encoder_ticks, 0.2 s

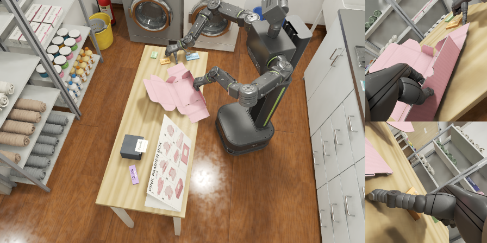R joints 77 65 -106 100 0 -37 85, 609 -345 15, 44 -17 -88, 90 12 42, 22, tips 90 0 66, 18 35 53, 4 34 54, -8 31 49, -18 32 46. L joints 103 32 -116 118 47 -53 80, 490 24 75, 5 -2 -100, -90 44 -5, 0, tips 18 -40 102, 17 -49 106, 3 -42 104, -9 -36 100, -23 -40 91. Torso joints 698. Base. Camera 888 1046 1448, -14 -50 -86, -96 27 1
2925,2786,846,3180,2045,1624,3018,22,90,0,66,18,35,53,4,34,54,-8,31,49,-18,32,46,3217,2410,728,3396,2588,1446,2962,0,18,-40,102,17,-49,106,3,-42,104,-9,-36,100,-23,-40,91,698,0,0,2048

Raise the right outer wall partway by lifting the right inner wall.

2923,2782,848,3195,2044,1606,3019,22,90,0,67,18,35,54,4,33,54,-8,31,50,-18,31,46,3217,2409,728,3395,2590,1446,2960,0,18,-77,71,15,-18,88,5,-31,97,-9,-35,99,-23,-40,91,698,0,0,2048
